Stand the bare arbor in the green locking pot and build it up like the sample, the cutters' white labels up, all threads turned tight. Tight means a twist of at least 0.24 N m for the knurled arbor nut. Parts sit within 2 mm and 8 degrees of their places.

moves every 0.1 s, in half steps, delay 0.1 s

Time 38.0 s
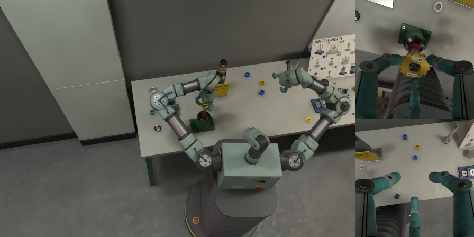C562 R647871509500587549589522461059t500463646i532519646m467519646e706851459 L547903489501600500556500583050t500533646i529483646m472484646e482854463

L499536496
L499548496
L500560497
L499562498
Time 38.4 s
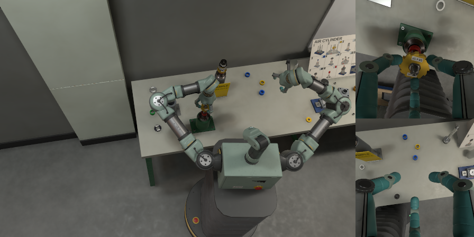C562 R647871509500587549589522461059t500463646i532519646m467519646e706851459 L546913489501600500556500583050t500533646i529483646m472484646e481859464

L499552498
L500538497
L500520497
hold
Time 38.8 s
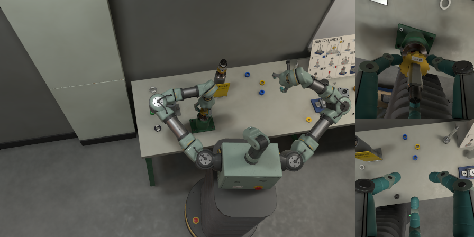C562 R647871509500587549589522461059t500463646i532519646m467519646e706851459 L546921489501600500556500583050t500533646i529483646m472484646e480864465

hold
Lt500487496i483509494m517509493
L500494497t500496499i494503499m506503499
L500480497t500501500i501500500m499500500
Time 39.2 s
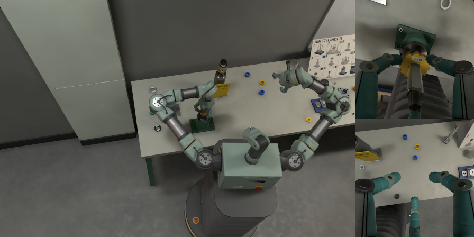C562 R647871509500587549589522461059t500463646i532519646m467519646e706851459 L546921489501600500556500583050t500533646i529483646m472484646e480864465

L500460497t500502500i502499500m498499500
L500434497t500503500i502499500m498499500
L500414497t500504500i503498500m496498500
L500404497t500507500i506497500m493496500
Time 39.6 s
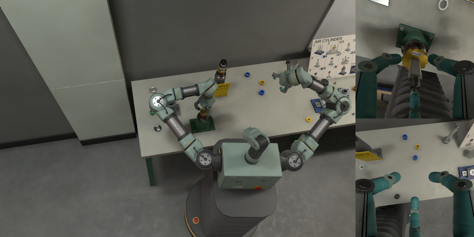C562 R647871509500587549589522461059t500463646i532519646m467519646e706851459 L546911489501600500556500583057t500537646i532482646m469483646e481859464

L497398500501498502500i505497500
L480396507510488503500i504498500m496497500
L457394516518474504500
L430404529522462503500m499499500
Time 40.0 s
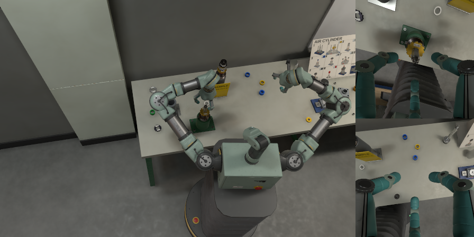C562 R648871509500587549589522461059t500463646i532519646m467519646e706851459 L543893491499600505550496586069t500542646i537479646m464479646e481847459

L409418539527454503500
L396432544536450501500
L394440545544450500500
L405446540547458500500
